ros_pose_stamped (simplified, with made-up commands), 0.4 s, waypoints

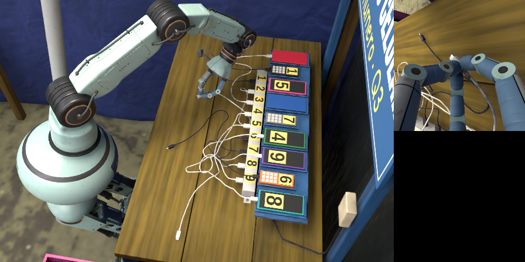R 390 159 88, -63 -34 -70, 61 34 -71, 4, tips 0 -6 143, 11 3 145, -12 3 145. Base. Camera 223 -912 1232, 8 61 -78, 99 -15 -1
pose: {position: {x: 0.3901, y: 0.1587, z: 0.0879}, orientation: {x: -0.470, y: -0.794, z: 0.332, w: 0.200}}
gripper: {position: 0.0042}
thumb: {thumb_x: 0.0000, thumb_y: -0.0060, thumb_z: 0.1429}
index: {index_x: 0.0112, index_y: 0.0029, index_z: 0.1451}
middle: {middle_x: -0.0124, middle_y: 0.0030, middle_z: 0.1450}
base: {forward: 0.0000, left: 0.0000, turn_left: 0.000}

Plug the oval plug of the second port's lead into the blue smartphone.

pose: {position: {x: 0.4175, y: 0.1558, z: 0.1067}, orientation: {x: -0.288, y: -0.877, z: 0.365, w: 0.124}}
gripper: {position: 0.0000}
thumb: {thumb_x: 0.0000, thumb_y: -0.0050, thumb_z: 0.1429}
index: {index_x: 0.0013, index_y: 0.0011, index_z: 0.1402}
middle: {middle_x: -0.0027, middle_y: 0.0014, middle_z: 0.1412}
